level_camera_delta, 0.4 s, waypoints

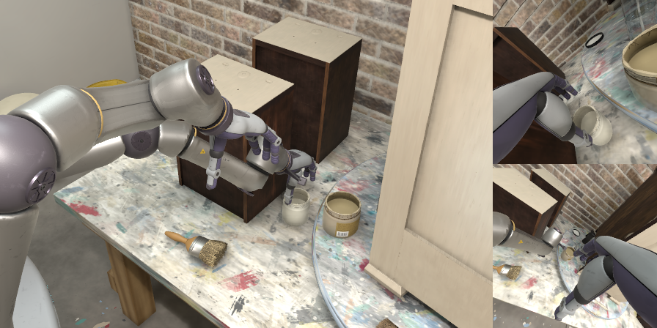R -17 603 744, 0 100 0, 71 0 70, 106, tips 16 -12 136, 28 115 137, 5 116 138, -18 116 134. L 140 935 1062, 6 99 13, -59 14 -79, 90, tips 17 0 138, 27 -105 139, 6 -108 138, -17 -107 134. Camera 1048, 0 63 78, 100 0 0

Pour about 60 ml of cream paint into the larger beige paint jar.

R500500500 L498549496500500500488t500487500i500508501m500506500r500500500
